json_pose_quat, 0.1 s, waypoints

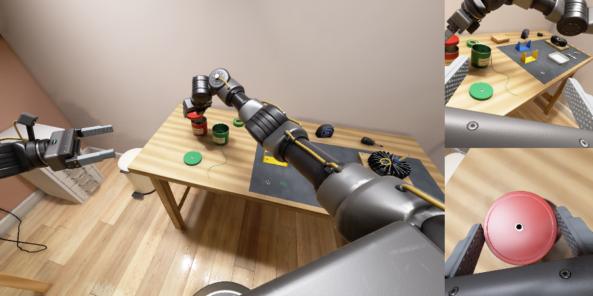R 823 -135 953, 58 9 -81, 16 -99 1, 83. L 560 150 1090, 13 -98 -12, -99 -14 5, 110. Camera 127 -27 1413, 66 -23 -71, -33 -94 0
{"right": {"position": [0.823, -0.135, 0.953], "rotation": [0.022, -0.947, -0.080, -0.309], "gripper": 0.083}, "left": {"position": [0.560, 0.150, 1.090], "rotation": [0.449, 0.577, -0.478, 0.487], "gripper": 0.110}}

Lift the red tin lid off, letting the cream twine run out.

{"right": {"position": [0.803, -0.084, 0.951], "rotation": [0.024, -0.947, -0.073, -0.312], "gripper": 0.073}, "left": {"position": [0.560, 0.150, 1.091]}}
